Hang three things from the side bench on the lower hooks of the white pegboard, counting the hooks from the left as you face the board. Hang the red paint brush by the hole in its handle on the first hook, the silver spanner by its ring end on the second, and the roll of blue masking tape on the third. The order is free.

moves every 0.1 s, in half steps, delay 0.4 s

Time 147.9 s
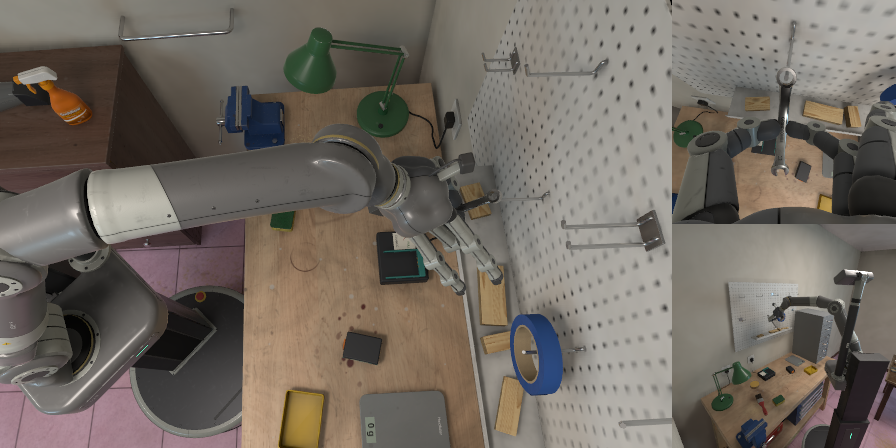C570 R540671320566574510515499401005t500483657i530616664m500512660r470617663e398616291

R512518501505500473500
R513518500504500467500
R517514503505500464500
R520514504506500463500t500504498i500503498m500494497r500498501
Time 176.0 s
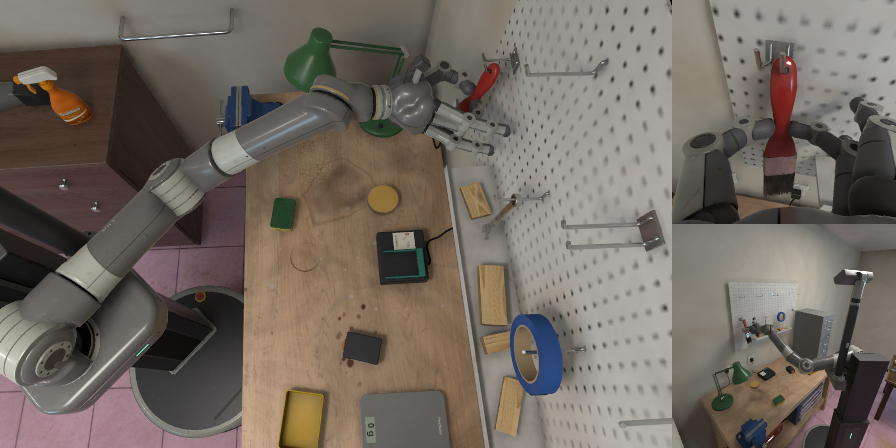C570 R556681381597519516517495402016t500476659i530594676m500516660r470594676e404717354

R500498500i500516489r500516490
Ri500512491r500513491
Ri500509492r500511492
Ri500507494r500507494
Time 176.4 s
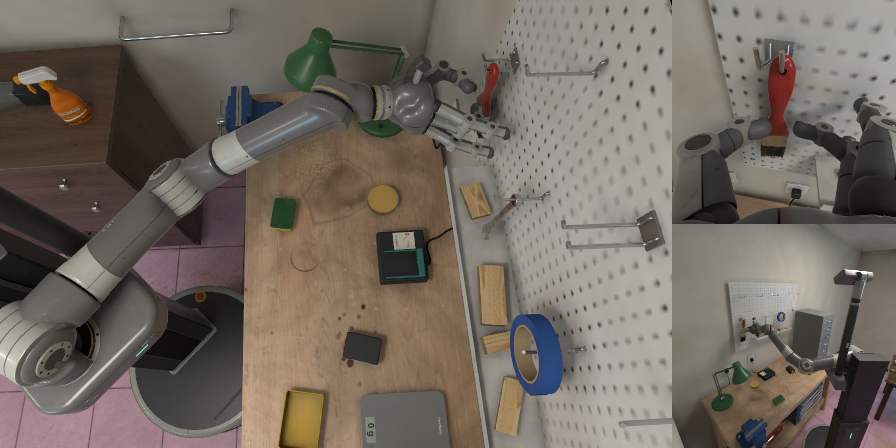C570 R556681381597519516517495402033t500469659i530607670m500526660r470606670e404717354

Rr500503497
hold
Rr500504496
Ri500505496
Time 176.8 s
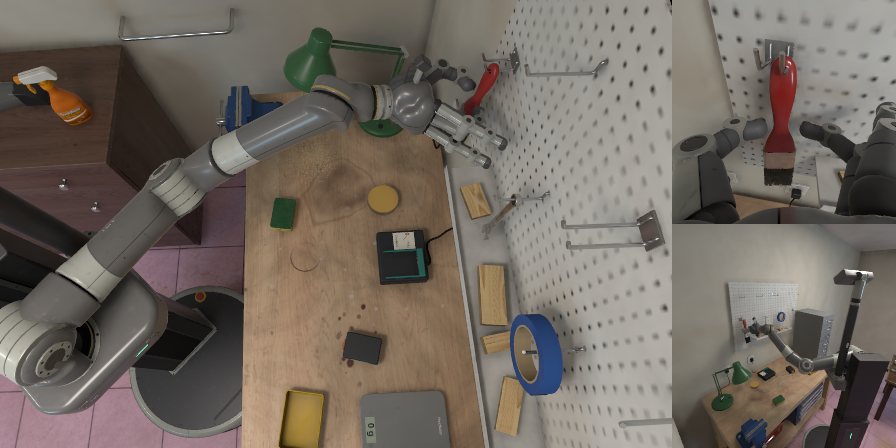C570 R556681381597519516517495402039t500467658i530622660m500530660r470621660e404717354

hold
hold
Ri500501499
hold
